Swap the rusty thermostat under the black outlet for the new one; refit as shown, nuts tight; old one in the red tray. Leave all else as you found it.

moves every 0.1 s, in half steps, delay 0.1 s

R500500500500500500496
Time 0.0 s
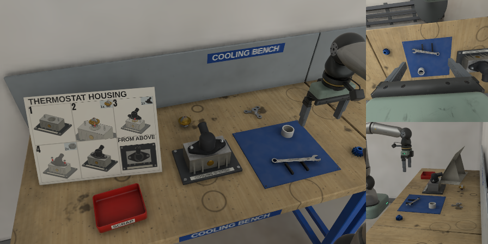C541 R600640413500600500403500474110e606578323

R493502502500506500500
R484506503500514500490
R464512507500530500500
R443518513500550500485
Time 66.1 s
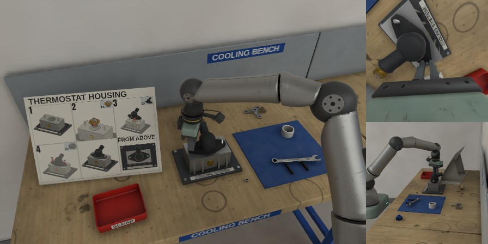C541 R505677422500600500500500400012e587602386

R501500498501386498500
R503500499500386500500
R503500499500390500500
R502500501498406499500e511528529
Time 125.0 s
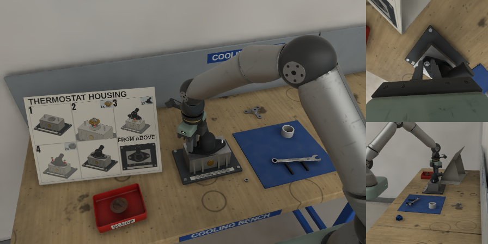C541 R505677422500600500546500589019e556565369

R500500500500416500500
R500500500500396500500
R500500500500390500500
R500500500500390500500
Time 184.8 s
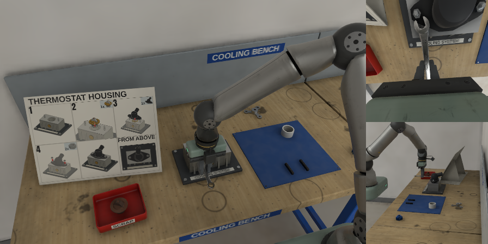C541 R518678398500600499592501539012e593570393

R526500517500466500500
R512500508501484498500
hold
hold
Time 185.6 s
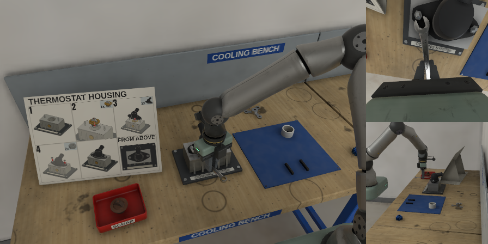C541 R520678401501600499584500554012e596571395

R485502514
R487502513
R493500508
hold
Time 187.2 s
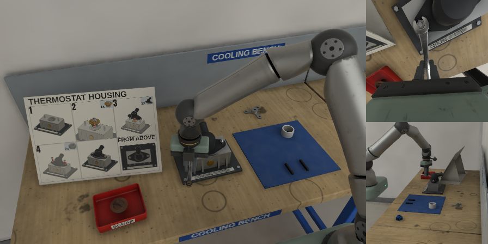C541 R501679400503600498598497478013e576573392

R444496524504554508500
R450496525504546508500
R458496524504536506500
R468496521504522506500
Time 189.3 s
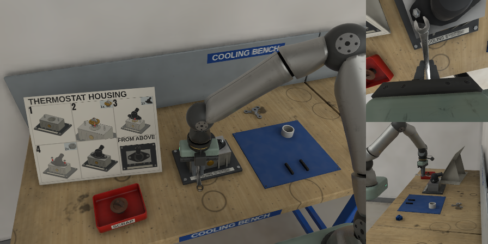C541 R511678396499600500599501514012e585569391

R549500523500440500500
R530500516500462500500
R512500508500482500500
R503500503
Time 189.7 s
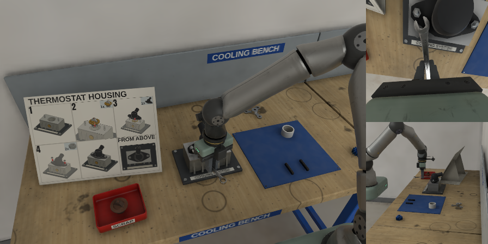C541 R521678400500600499586500551012e596570394

hold
hold
R497500503
R492500506
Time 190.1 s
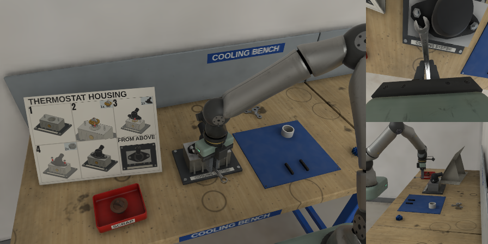C541 R521678400500600499585500552012e597571394

R489500507
R489502509
R487502513
R487500513
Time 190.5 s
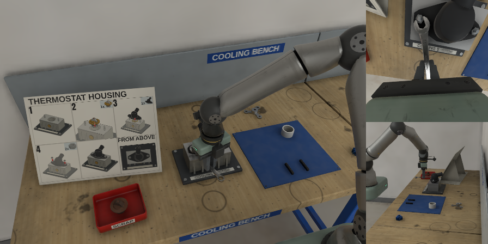C541 R518679402500600499585500552012e595572396

R493500508
hold
R499500502
hold
R497500501
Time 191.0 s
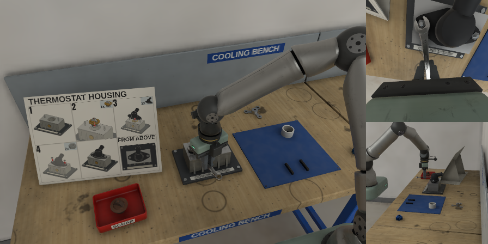C541 R517679403500600499585500552012e594573396

R489500496500510500500e492504504
R478500491500520500500
R468500487500528500500
R456498486499536502500
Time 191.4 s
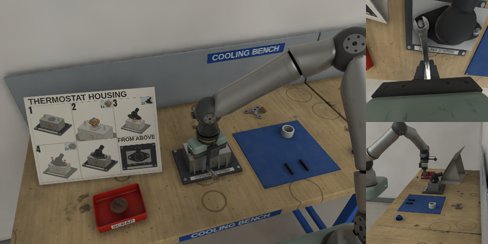C541 R516679402502600500591498541013e591573396

R440496483500546506500
R433496486502554507500
R431496492501556509500
R431496498501554509500
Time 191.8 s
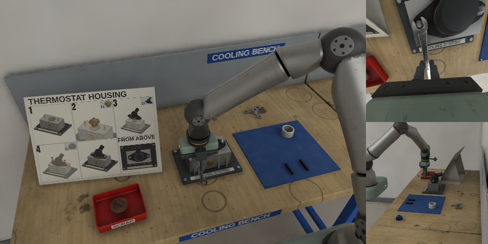C541 R508679400504600499600496506013e582572393

R437496505501546509500
R445496507501536509500
R455496508503522509500
hold
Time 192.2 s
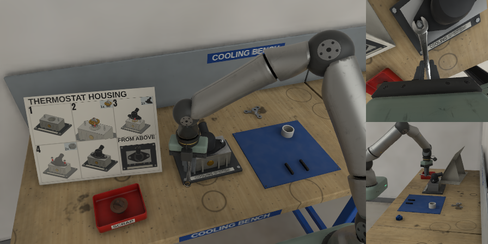C541 R503679400504600498598496482013e577573392

hold
R479496506503498511500
R489496503503492511500
R499496502502490507500
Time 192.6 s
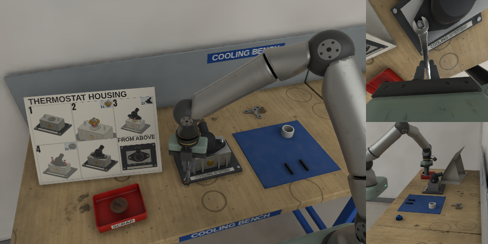C541 R502679400501600499599498484013e578572392

R507496498501488504500
R509498490
R506498483502496501500
R505496478
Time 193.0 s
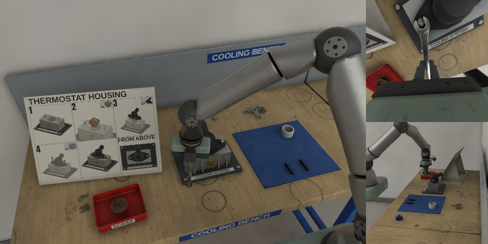C541 R504679398499600500599501490012e580571391

R506492477
R503478484
R502460494
R500438500e524480485
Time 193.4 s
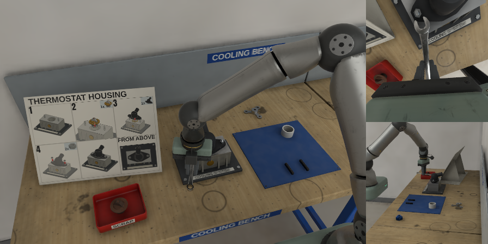C541 R504674394499600500599500490012e581567388

R500424500
R502422507498510499500
R505432516498520499500
R510452535500538500500
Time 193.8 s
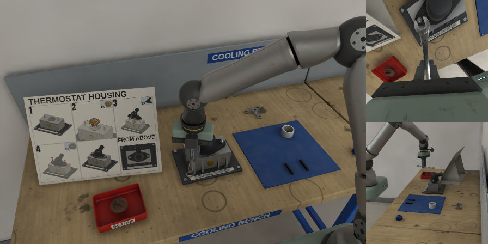C541 R505657396499600499598500482012e587561383

R513470551500556500500
R516486566500574500500
R521496578501588498500
R521500585501594498500
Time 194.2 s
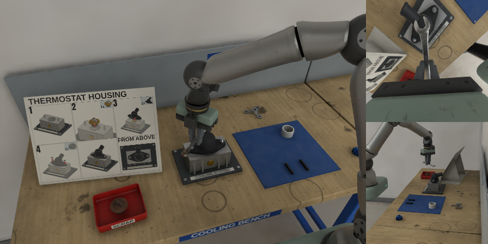C541 R508653408499600499580500441012e588560381

R521500585500594500500
R522500585502594501500e495512515
R522500585502596501500e492514516
R522500585500596500500
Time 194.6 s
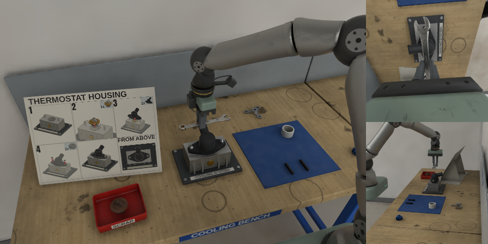C541 R514653429499600500510500401012e585562383

R521500585500596500500
R522500585500596500500
R523500583500594500500
R520500574502584501500
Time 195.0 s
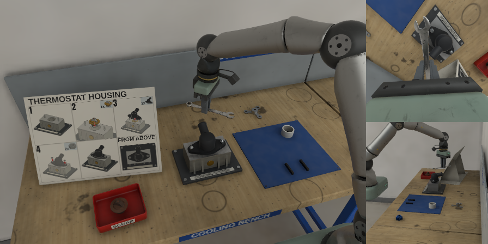C541 R519653448500600500441500419012e581567388

R515504562503572499500
R509516543500554500500
R505530525500536500500
R499542504500518500500
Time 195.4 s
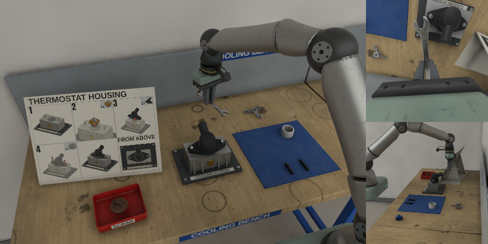C541 R521657458500600500413500451012e578572392

R493550489500506500500
R492552485
R490552484
R490552484e494514511
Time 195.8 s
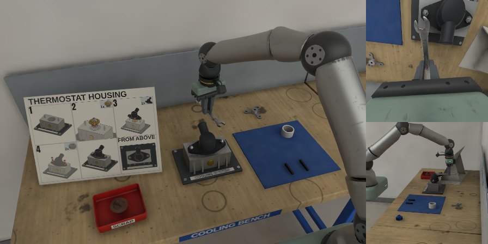C541 R520668455500600500411500454012e576574393

R492552485e496514511
R494540487
R495530490
R497516495
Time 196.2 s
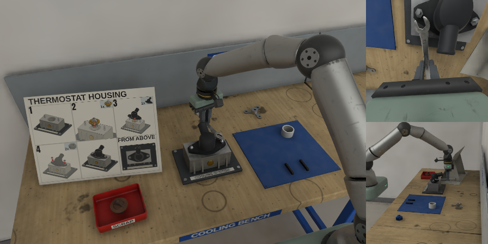C541 R518678452500600500411500454012e574577395

hold
hold
hold
R503498497
R506500494
